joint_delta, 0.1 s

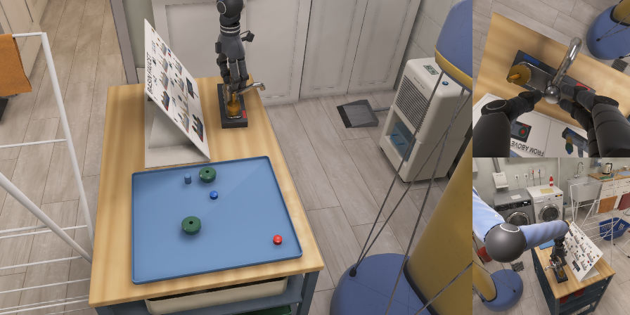R joints 89 82 -116 112 -65 -10 17, 513 -605 99, 0 0 -100, -18 98 0, 33, tips 0 -29 177, 15 26 178, -15 27 178. Torso joints 918. Camera 881 475 837, -24 -68 -69, -94 34 0

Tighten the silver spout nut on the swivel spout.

R512497487499501501267501t500500500i500500500m500499500
